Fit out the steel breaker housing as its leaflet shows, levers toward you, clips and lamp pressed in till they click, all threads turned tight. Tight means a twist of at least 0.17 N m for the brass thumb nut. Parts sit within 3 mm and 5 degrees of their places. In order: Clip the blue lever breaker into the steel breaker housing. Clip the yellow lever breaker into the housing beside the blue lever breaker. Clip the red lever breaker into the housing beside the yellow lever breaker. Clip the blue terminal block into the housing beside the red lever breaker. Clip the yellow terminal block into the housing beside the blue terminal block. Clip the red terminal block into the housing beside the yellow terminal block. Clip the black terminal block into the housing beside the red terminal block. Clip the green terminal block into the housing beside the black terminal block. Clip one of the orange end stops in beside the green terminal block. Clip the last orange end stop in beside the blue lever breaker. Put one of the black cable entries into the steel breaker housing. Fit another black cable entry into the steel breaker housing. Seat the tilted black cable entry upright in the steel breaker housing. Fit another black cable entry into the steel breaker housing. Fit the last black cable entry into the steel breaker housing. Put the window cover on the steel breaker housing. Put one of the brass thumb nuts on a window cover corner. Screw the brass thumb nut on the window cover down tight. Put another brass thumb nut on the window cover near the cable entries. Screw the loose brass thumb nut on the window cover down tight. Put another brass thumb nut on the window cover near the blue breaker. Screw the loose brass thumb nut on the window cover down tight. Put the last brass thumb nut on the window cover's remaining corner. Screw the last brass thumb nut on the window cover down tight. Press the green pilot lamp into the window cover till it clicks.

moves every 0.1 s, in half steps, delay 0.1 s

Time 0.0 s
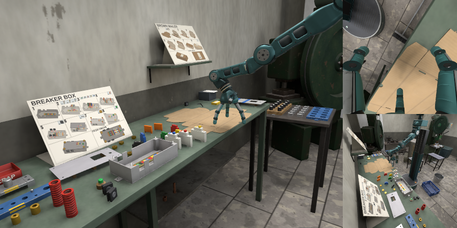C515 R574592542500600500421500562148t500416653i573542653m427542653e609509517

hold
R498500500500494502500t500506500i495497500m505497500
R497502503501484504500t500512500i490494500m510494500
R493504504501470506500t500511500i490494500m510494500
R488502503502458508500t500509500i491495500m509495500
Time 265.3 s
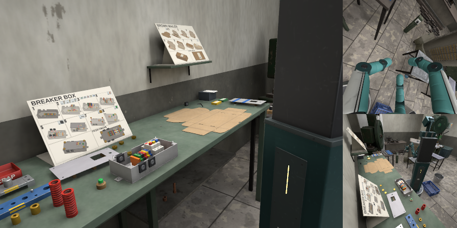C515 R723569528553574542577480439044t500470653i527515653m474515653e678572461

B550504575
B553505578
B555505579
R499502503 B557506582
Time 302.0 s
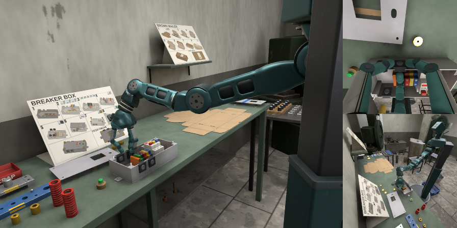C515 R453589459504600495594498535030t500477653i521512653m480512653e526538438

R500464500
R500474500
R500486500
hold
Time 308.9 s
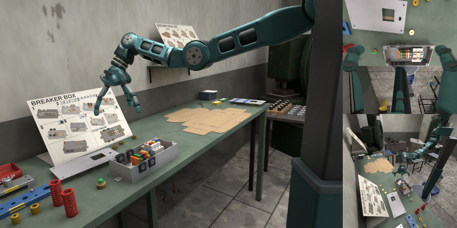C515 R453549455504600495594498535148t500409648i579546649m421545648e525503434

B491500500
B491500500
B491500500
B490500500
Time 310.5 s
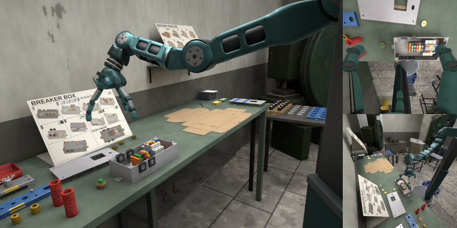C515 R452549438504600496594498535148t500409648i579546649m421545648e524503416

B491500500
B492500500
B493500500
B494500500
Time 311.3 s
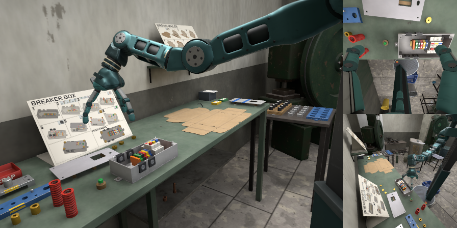C515 R452549433504600496594498535148t500409648i579546649m421545648e523503411

hold
hold
hold
hold
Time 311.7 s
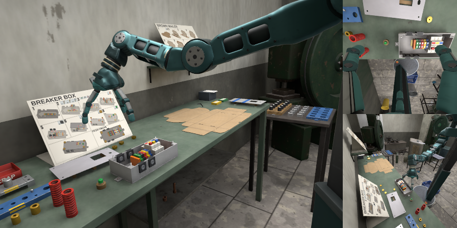C515 R452549432504600496594498535148t500409648i579546649m421545648e523503411

hold
hold
hold
hold
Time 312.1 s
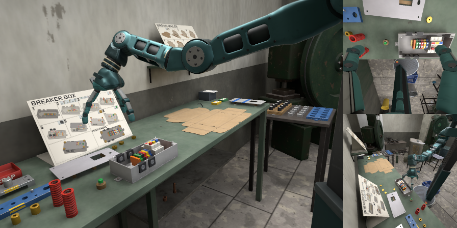C515 R452549432504600496594498535148t500409648i579546649m421545648e523503411

hold
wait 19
B500500502
B500500506
B500500514
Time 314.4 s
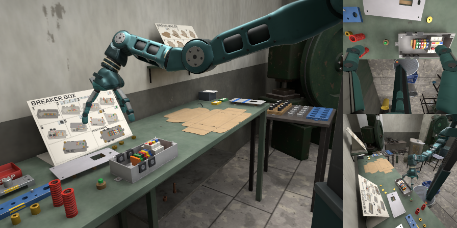C515 R451549431504600495593498536148t500409648i579546649m421545648e523503411

B500500522
R499500497 B500500529
B500500535
B500500542
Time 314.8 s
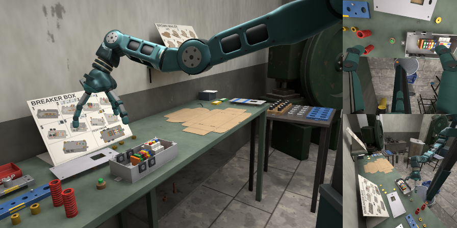C515 R446549420504600496590498543148t500409648i579546649m421545648e519503405

B500500549
B500500555
R499500497 B500500560
B500500565
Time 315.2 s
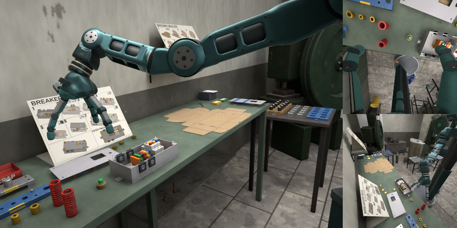C515 R437549396505600497582498557148t500409648i579546649m421545648e512503392

B500500570
B500500574
B500500578
B500500581
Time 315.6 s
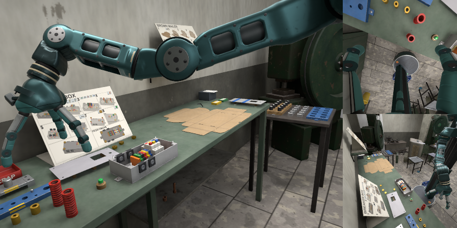C515 R432549361506600498568498573148t500409648i579546649m421545648e505503374

R501498499 B500500584
B500500586
B500500587
B500500587
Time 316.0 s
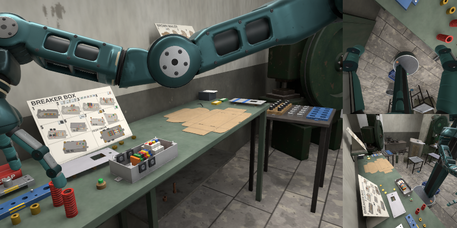C515 R435549320506600499548498587148t500409648i579546649m421545648e503503351

R500500500 B500500588
B500500587
B500500586
B500500583
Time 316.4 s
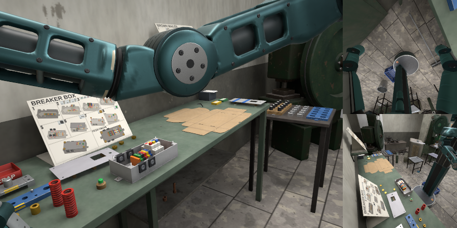C515 R448549281506600501525498597148t500409648i579546649m421545648e507503328

B500500582
B500500579
B500500575
B500500570
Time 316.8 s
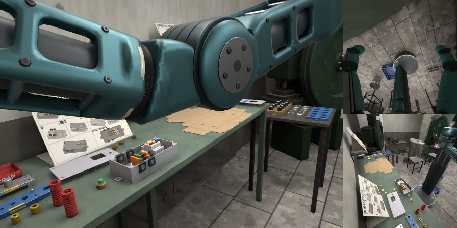C515 R469549249506600502502498600148t500409648i579546649m421545648e515503308

R500500502 B500500566
B500500560
B500500554
B500500549
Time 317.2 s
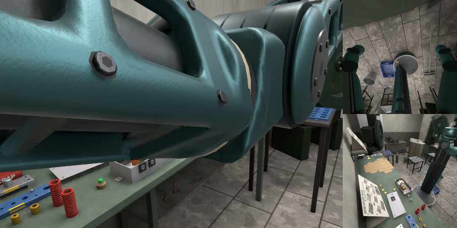C515 R490549228505600503484498599148t500409648i579546649m421545648e524503295

B500500543
R498500502 B500500536
B500500528
B500500521
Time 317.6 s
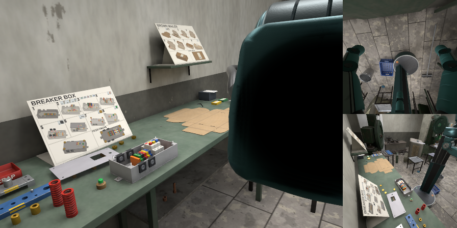C515 R504549218505600504473498596148t500409648i579546649m421545648e531503287

R499498502 B500500514
R497498503 B500500507
B504500500
B515500494
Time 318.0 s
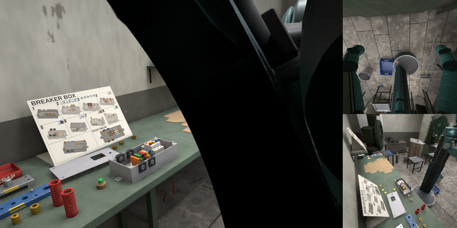C515 R507549216505600504471498596148t500409648i579546649m421545648e532503286

B528500488
B541499482
B551499477
B559499475
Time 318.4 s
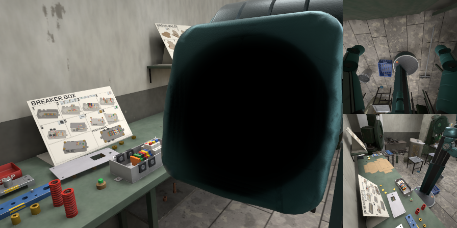C515 R485549222504600504475498597148t500409648i579546649m421545648e514503291

B564498474
B566498473
B564498475
B559499477
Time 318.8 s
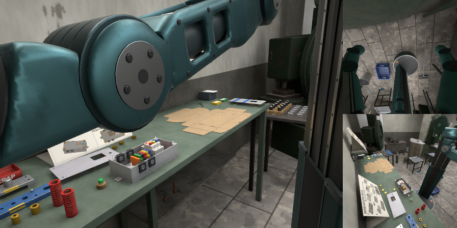C515 R448549236505600503483498598148t500409648i579546649m421545648e482503302

B551499479
B541499483
B530499488
B516500494
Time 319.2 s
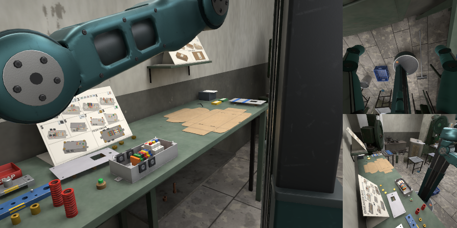C515 R423549247506600503488498599148t500409648i579546649m421545648e461503311

hold
hold
B500500500
R500510500e500510500
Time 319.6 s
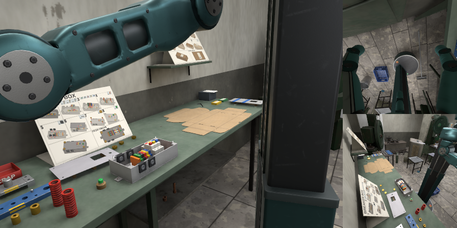C515 R423549246505600503488498599148t500409648i579546649m421545648e460503311

R494528503e500526500
R494542503e500540500
R500540500e500542500
R504528499e500532500
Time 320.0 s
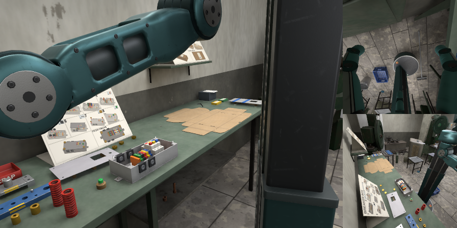C515 R422557247506600503488498599148t500409648i579546649m421545648e460510311

R504512499e498514500
hold
hold
hold
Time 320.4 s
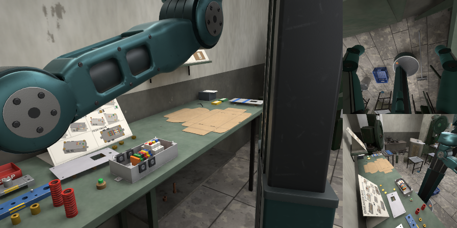C515 R422558247505600503488498599148t500409648i579546649m421545648e460512311

hold
R492506517504494501500
R481512536508488501500
R468516558510482501500
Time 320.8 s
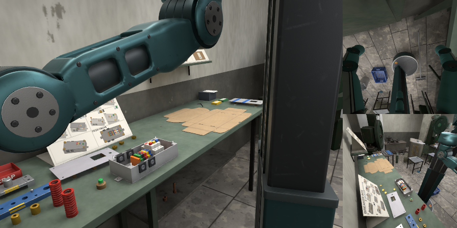C515 R421559250505600506484495599148t500409648i579546649m421545648e459512312

R460522574512476500500
R450526590514470500500
R445526600516466502500
R442528605514464502500
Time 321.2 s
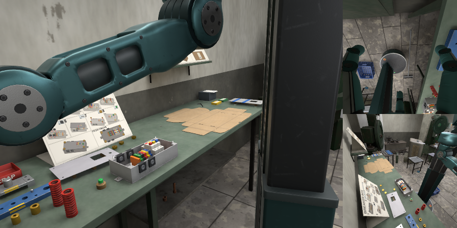C515 R411564268502599516464486592148t500409648i579546649m421545648e453512319

R442530607512464502500
R440528609512464502500
R440528607510464503500
R440524607507464505500
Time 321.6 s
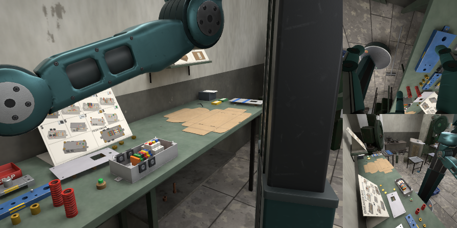C515 R398570291495597523442478578148t500409648i579546649m421545648e446511328

R441526609507466505500
R443526610507466505500
R443526610507466505500
R445524610507466505500
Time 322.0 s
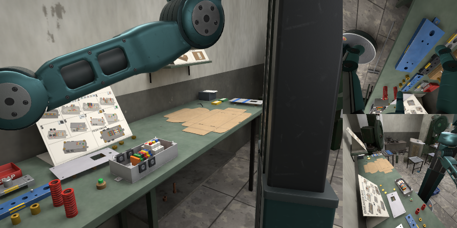C515 R385576314485596525425472560148t500409648i579546649m421545648e440513338

R447520612507468505500
R451520615507468505500
R455520617507466505500
R461518618508466503500
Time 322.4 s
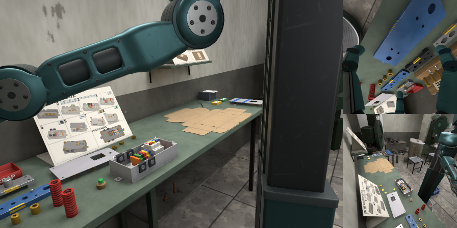C515 R374580339476594525414467539148t500409648i579546649m421545648e436513350

R464516620510466503500
R470512621510466501500
R480514624508466497500
R490510626507466493500
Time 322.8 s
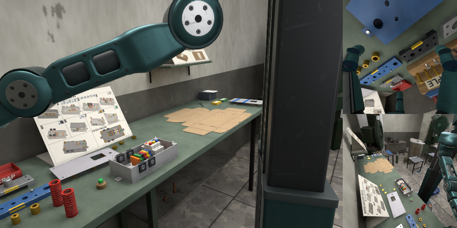C515 R368583364469592524407465515148t500409648i579546649m421545648e434514362

R498510627507466491500
R506508626506466489500
R516508625506466487500
R525506622504466484500
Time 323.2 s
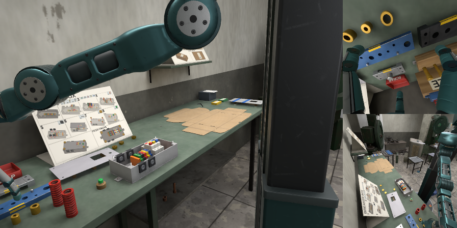C515 R369585391471594520404473490148t500409648i579546649m421545648e434515375

R533508619504468482500
R539504618502470482500
R548504615501470480500
R556504614501470478500
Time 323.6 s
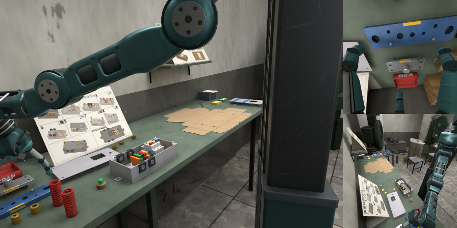C515 R377587416480597515406486468148t500409648i579546649m421545648e436518389

R560502611501472478500
R565502605501472478500
R571500602503474478500
R578498599503474476500
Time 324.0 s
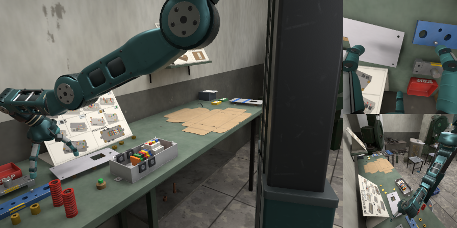C515 R392587439493599513414500449148t500409648i579546649m421545648e442523400

R581498593503476474500
R580496583503478476500
R577496573503482478500
R567494557503486480500
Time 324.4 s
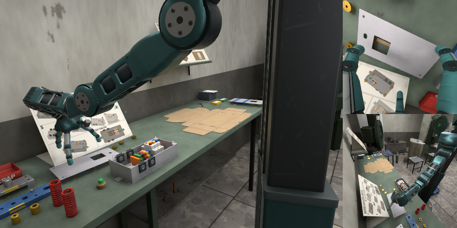C515 R409586457507599514425515436148t500409648i579546649m421545648e449530407

R555494543502488482500
R541496529502490486500
R530496520503494492500
R515498510502498496500
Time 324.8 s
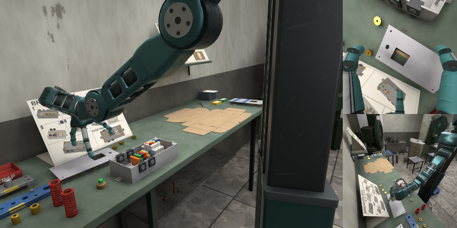C515 R418585465516597517431523431148t500409648i579546649m421545648e454534409

hold
hold
hold
hold
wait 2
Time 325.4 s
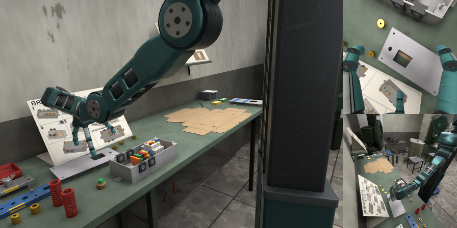C515 R419585465517597517431524431148t500409648i579546649m421545648e454534409

R501514496
R501530492
R501544490
R501548490500498500500
R501544494
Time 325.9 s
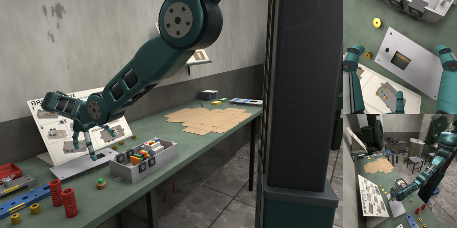C515 R419592464517597517431524431148t500409648i579546649m421545648e454536408

R500536498
R500526500
R500520500
R500512500
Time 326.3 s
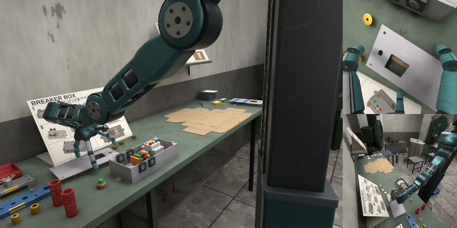C515 R419599463517597517432524431148t500409648i579546649m421545648e454535408

hold
hold
Rt500504502i496498502m501499501
Rt500510504i491495504m506496504
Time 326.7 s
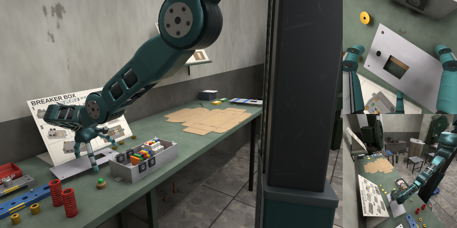C515 R419600463516597517432524431148t500409649i579545649m421545648e453535408

Rt500513504i489493504m510494504
Rt500509502i491495502m510494503
Ri491495500m508495501
Rt500501500i496498500m501500500
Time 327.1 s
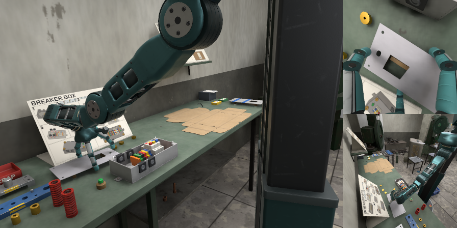C515 R419600463516597517432524431142t500422652i568539652m430540652e454535408

Rt500503500i501501500m500500501
Rt500508500
Rt500504501i495497502m506497502
Rt500503502i486492503m513492503
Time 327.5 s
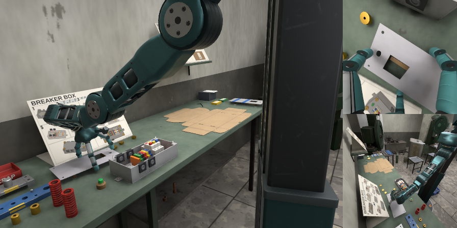C515 R419600463516597517432524431139t500428653i569540652m430541652e454535408

Rt500507503i477487503m522487504
Rt500513503i472484503m527484504
hold
R500498500
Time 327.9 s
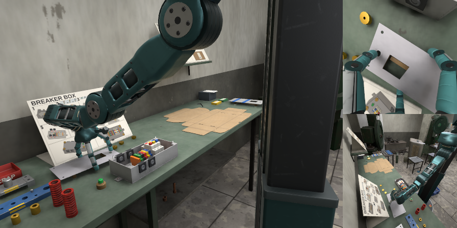C515 R419600463516597517432524431128t500438656i566538652m432539652e454535408

Rt500503500
hold
hold
hold
hold
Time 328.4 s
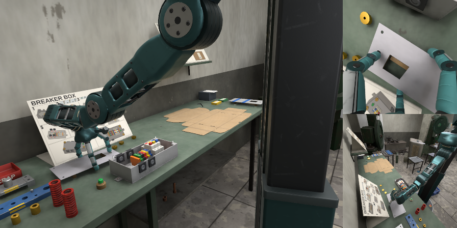C515 R419600463516597517432524431126t500441656i566538652m432539652e454535408

hold
hold
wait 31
R500490500
R500480500
